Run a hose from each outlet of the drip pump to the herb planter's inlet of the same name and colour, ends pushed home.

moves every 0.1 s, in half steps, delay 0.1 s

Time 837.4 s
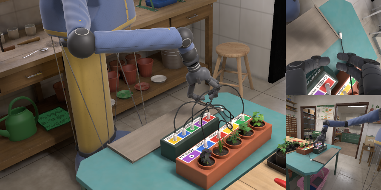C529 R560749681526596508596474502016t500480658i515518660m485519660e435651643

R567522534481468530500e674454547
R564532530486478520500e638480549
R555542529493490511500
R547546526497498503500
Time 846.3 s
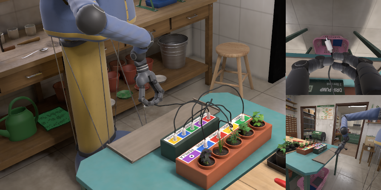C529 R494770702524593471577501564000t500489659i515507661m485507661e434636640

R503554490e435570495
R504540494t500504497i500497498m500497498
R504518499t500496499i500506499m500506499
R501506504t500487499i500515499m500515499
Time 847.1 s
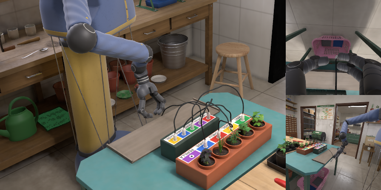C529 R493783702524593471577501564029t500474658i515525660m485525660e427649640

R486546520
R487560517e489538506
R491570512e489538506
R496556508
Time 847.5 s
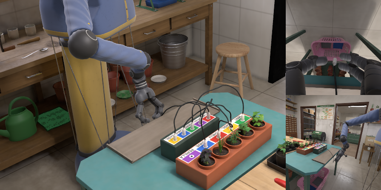C529 R491796705524593471577501564030t500473658i515526660m485526660e428657642

R498526505
R499502503
hold
hold
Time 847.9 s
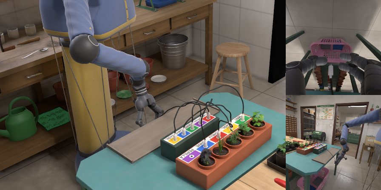C529 R490799705524593471577500564030t500473658i515526660m485526660e427660643

hold
hold
hold
hold
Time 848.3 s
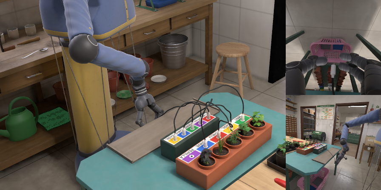C529 R490799705524593471577500564030t500473658i515526660m485526660e427659643

hold
hold
hold
hold
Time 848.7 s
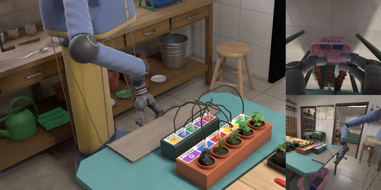C529 R490799705524593471577500564030t500473658i515526660m485526660e427659643

hold
hold
hold
hold
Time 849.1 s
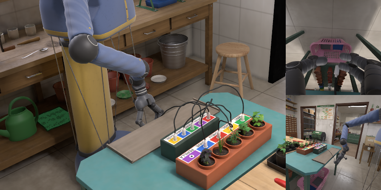C529 R490799705524593471577500564030t500473658i515526660m485526660e427659643

hold
hold
hold
hold
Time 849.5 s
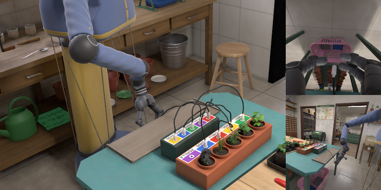C529 R490799705524593471577500564030t500473658i515526660m485526660e427659643

hold
hold
hold
hold
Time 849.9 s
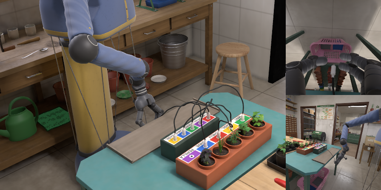C529 R490799705524593471577500564030t500473658i515526660m485526660e427659643

hold
hold
hold
hold
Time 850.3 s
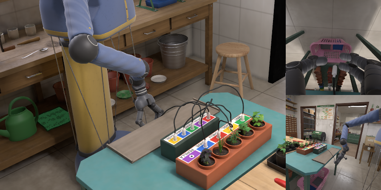C529 R490799705524593471577500564030t500473658i515526660m485526660e427659643

hold
hold
hold
hold
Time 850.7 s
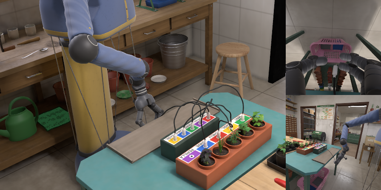C529 R490799705524593471577500564030t500473658i515526660m485526660e427659643

hold
hold
hold
hold
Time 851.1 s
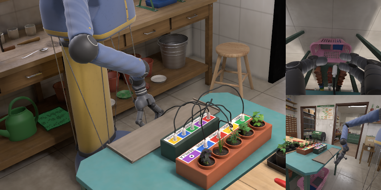C529 R490799705524593471577500564030t500473658i515526660m485526660e427659643

R506488498509498497500e437494490
R512480492516496492500e388490484
R514476485519496489500
R516476486519498487500
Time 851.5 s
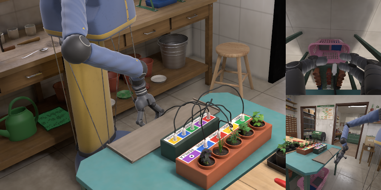C529 R492797704527594478576493565030t500473658i515526660m485526660e411657641

R519476487521498486500
R518478490519496489500
R510484492513496493500
R504492499505498496500
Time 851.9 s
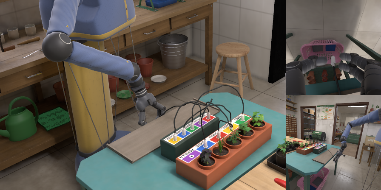C529 R496793701534594491573479565030t500473658i515526660m485526660e399653639

hold
hold
R503500497488502491500
R508502493476504485500
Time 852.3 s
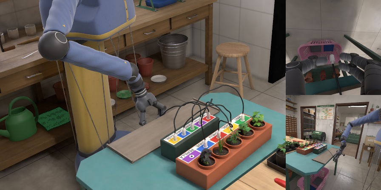C529 R496793701536593492573478565030t500473658i515526660m485526660e397654640

R508504493471504483500
R510502492471504483500e497536510
R506502494473504484500e495538510
R507502495476502487500e492544513
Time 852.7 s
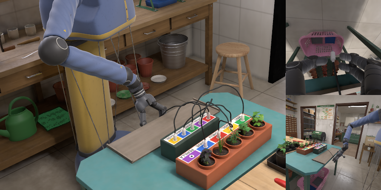C529 R498794698546585473572483567030t500473658i515526660m485526660e397661642

R505500496479502488500e493548515
R501500497487502492500
hold
hold
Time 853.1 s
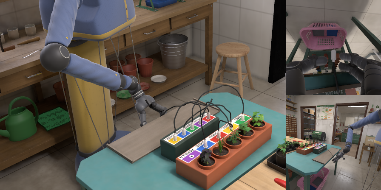C529 R499794697550578463572486568030t500473658i515526660m485526660e397668643

hold
R499496503
hold
R499498503501500496500e486506503
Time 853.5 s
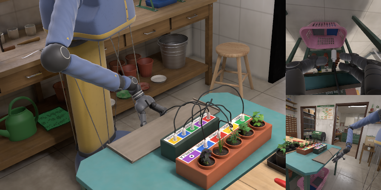C529 R499794697550578463572486568030t500473658i515526660m485526660e397668644

R500498500502500493500e474510505
R498496501502500495500
hold
hold
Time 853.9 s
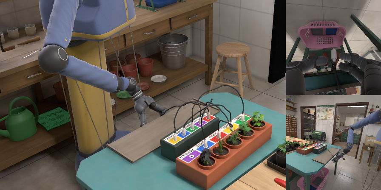C529 R499794697553577464572483567030t500473658i515526660m485526660e394669644

Rt500505501i500496500m500496500
Rt500507501i500495500m500495500
Ri500495500m500495500
Rt500504500i500495500m500495500
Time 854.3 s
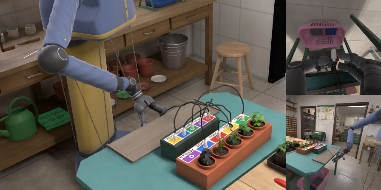C529 R499794697553577464572483567021t500478659i515522660m485522660e394669644

Ri500495500m500495500
Rt500502500i500495500m500495500
Rt500503500i500495500m500495500
Rt500504500i500495500m500495500
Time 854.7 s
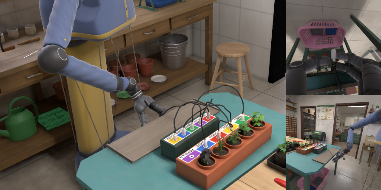C529 R499794697553577464572483567013t500481659i515516660m485516660e394669644

Rt500504500i500495500m500495500
Rt500504500i500494500m500494500
Rt500499499i500500499m500494499
Rt500501499i500498499m500499500
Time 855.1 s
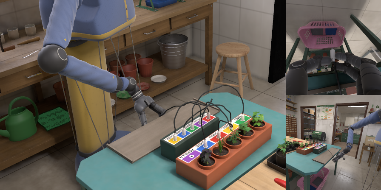C529 R499794697553577464572483567006t500483660i515513662m485510660e394669644

Rt500503498i500497498m500500499
Rt500506497i500495498m500499498
Rt500507496i500494497m500497498
Rm500497498
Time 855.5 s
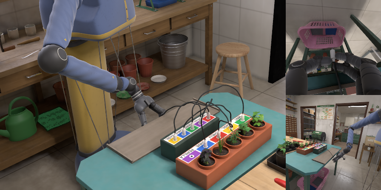C529 R499794697553577464572483567004t500485658i515513661m485508659e394669644

Ri500492497m500497499
hold
hold
R497492510505500507500t500507497i500492496
R493484515509500514500t500508496i500491495m500498499
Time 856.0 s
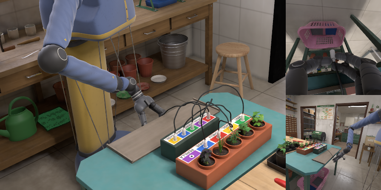C529 R499794697551578465572483567002t500485658i515513661m485506658e393668644

R489478517512500515500t500509495i500490495e500462489
R489478517512500515500m500497499e513464489
R488478513510500518500
R484470514511500519500
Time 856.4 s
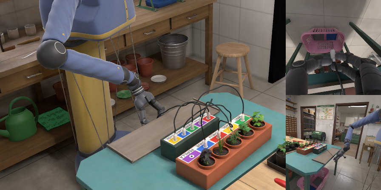C529 R496790700543586471573485566000t500486659i515513661m485504657e395662642

R482460515514500521500
R479454514513502519500
R475438507508502516500
R472420499504500511500
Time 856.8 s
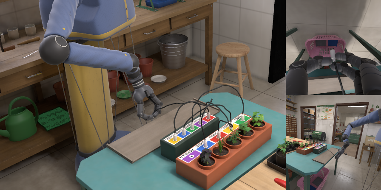C529 R491779703532592479575489565000t500486659i515513661m485503657e398656640

R476408485503498508500e474436488
R482406468502498506500
R496410446501496502500
R508416427499492498500
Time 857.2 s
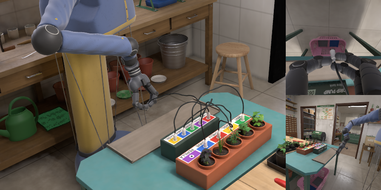C529 R488762695531593481574490566000t500486659i515513661m485503657e389643639

R515420416499490496500
R518422413498490494500
R517422411498492494500
R517422411498492494500
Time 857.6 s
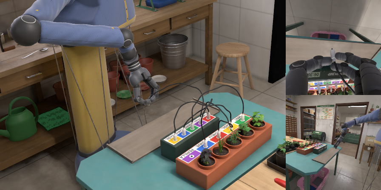C529 R491746676535592482569488572000t500486659i515513661m485503657e370633641

R518424413497490492500
R516424414497490492500
R514424414498492494500
R516424414498492494500
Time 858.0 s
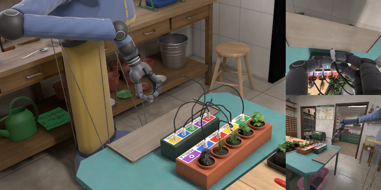C529 R495729657540590484563485577000t500486659i515513661m485503657e358628644

R519428410497490492500
R523432409497490492500
R527440408497488492500
R532448406497488491500e497488499
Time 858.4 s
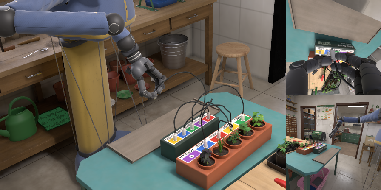C529 R501714634547587488554483582000t500486659i515513661m485503657e353626646

R536458404499488490500
R542466402497486491500
R546480403496484489500
R551488405496484489500
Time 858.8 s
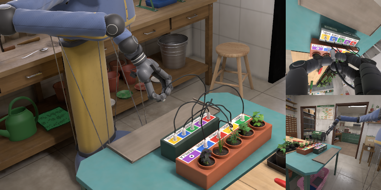C529 R510709615553584492544480587000t500486659i515513661m485503657e358625644

R554496407496484489500e549502483
R555502409496486489500e557500480
R552516414496486489500
R549534423496486489500
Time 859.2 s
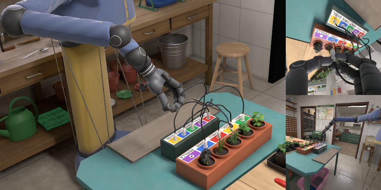C529 R522710595560580498532478592000t500486659i515513661m485503657e370625641

R541558443497488491500
R532578463495490493500
R520588484495494493500
R513590500498496494500
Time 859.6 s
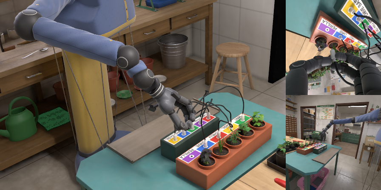C529 R530725585565576502522479595000t500486659i515513661m485503657e381631639

R508588504499496496500e530534500
R506584504e532530499
R504568505497500499500e527528499
R499550504
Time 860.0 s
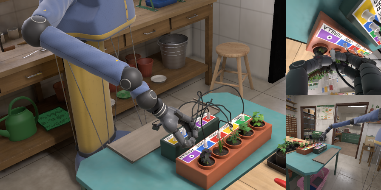C529 R531743585566575503520479596000t500486659i515513661m485503657e386637638

R499522504499500498500
hold
hold
hold
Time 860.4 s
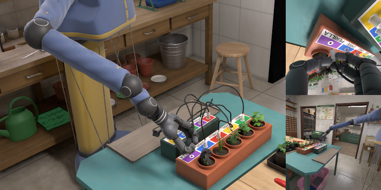C529 R531747585567574503519479596000t500486659i515513661m485503657e387638638

R499506503501502502500
R498516501502500506500
R500520500
R501516502501500504500
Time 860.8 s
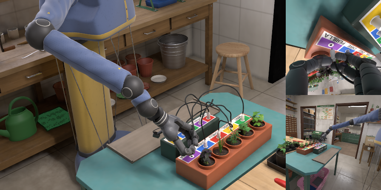C529 R531750584565576504520478596000t500486659i515513661m485503657e390639638

R497508503
hold
hold
hold
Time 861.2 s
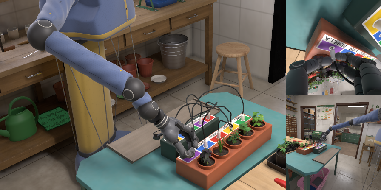C529 R531751584564577504520478595000t500486659i515513661m485503657e390640638

hold
R501498502499500498500t500510494i500488495m500498499
R501500502501500496500t500511494
R499506503
R499508503t500511494i500487494m500498499
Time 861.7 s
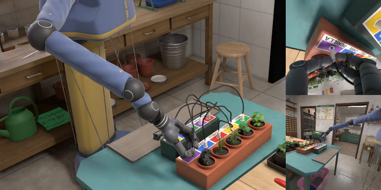C529 R531752584565576504520477595000t500486659i515513661m485502657e390641638

hold
R499502504
hold
hold
